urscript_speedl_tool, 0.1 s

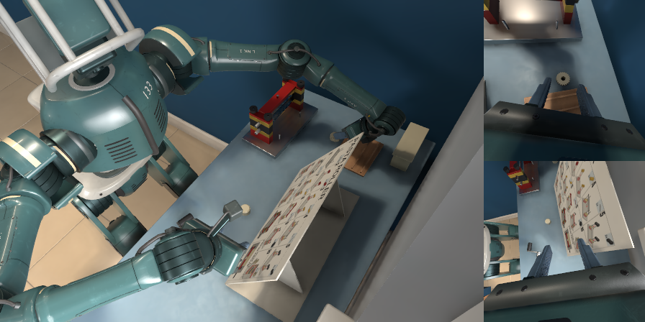R -68 672 313, 27 82 50, 84 5 -54, 50. L 262 890 769, -35 77 53, 84 1 55, 50. Base. Camera 950, -5 80 60, 100 7 0

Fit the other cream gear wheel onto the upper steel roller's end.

speedl(in_tool([0.000, 0.000, 0.000, 0.00, 0.00, 0.00]), a=5) # right
rq_move(138) # right
speedl(in_tool([0.000, 0.000, 0.000, 0.00, 0.00, 0.00]), a=5) # left
rq_move(139) # left
set_base([0.000, 0.000, 0.00])
